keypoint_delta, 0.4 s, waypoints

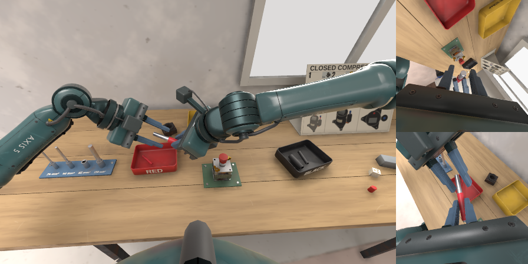R -52 317 313, -58 71 39, 36 -20 91, 14. L -102 320 335, 71 67 20, 36 -60 71, 37. Base. Head 0 42. Camera 524, 0 67 74, 100 0 0

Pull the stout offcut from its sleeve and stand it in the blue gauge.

R500500500505496513495502489 L502502501 B500500500 E503499
